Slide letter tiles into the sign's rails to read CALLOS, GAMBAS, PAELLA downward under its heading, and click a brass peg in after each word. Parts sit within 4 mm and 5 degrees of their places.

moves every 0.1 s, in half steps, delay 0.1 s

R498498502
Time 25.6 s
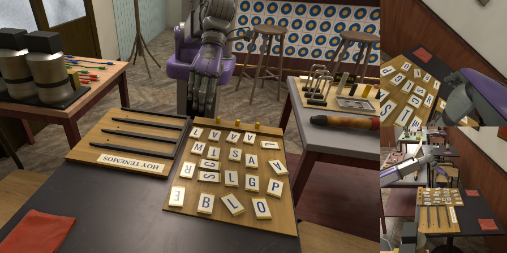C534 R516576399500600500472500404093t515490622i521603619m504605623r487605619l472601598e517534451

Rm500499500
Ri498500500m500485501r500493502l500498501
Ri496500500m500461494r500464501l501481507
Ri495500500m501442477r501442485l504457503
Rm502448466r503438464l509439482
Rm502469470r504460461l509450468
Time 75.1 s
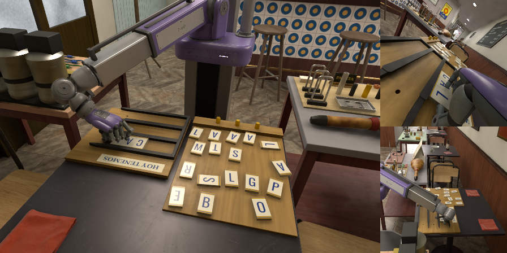C534 R444628414519598496596480480021t516518606i517575605m507533576r492529570l483531561e423578436

R506474501500498502500t501501499m499502507r499501503
R526464501500490502500i499500500m500502505r499501503l500501502
R559464502502478502500r499501503l500501502
R585472503502468502500r500501503l500501502
R600484502499464504500m500500501l500501502
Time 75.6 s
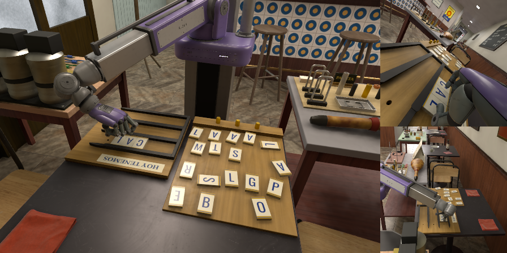C534 R450622415518598498597482487022t517520606i516576605m506536585r491530575l482532567e429572434

R604492503499462504500m500500501
R604496503499460504500l500500503
R604498503499460504500
R606500503500460502500l500500501
R604498503500462502500l501500501
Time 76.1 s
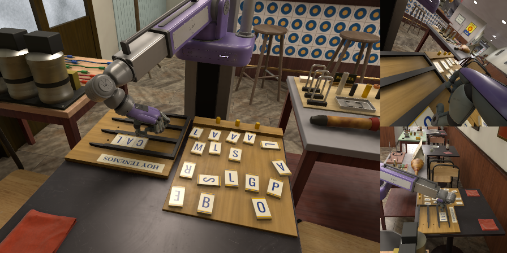C534 R476620415514599503597486521022t517520605i516576605m506536587r492531578l482532570e455569426

R604498503499462504500
R604498503497462504500
R604498503498462502500
R604498503498460502500
R606498503498460502500
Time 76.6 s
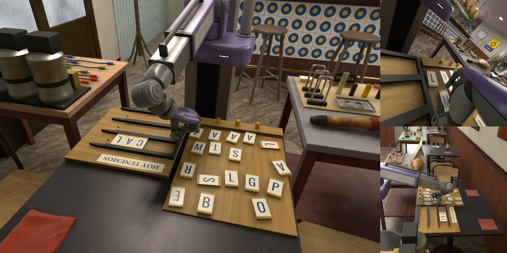C534 R503620416508600505584490553022t517520605i516576605m506536587r492531578l482532571e484568419

R604498503498462502500
R604498503498462502500
R604498503496462501500
R603496505496462501500
R601496504496462501500
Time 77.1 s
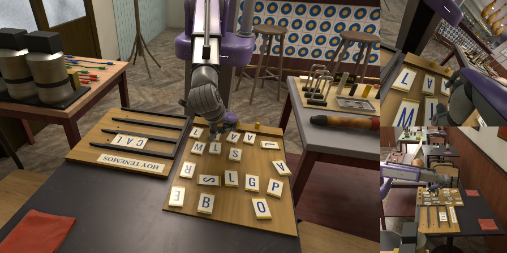C534 R530620416504600505560494579022t517520605i516576605m506536587r492531578l482532571e515566414

R601498504496462499500
R604498503496462499500
R601500504496462499500
R599506504496462501500
R593516505496464499500
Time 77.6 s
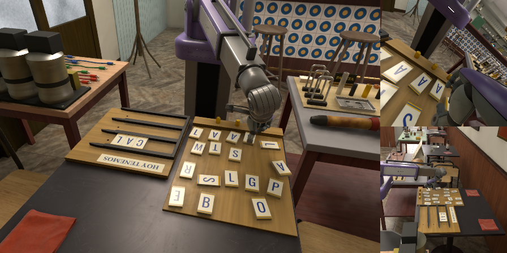C534 R557620416501600502529497596022t517520605i516576605m506536587r492531578l482532571e546566412

R573524503496472499500
R545528501498484500500
R520522502498492498500
hold
R500502502
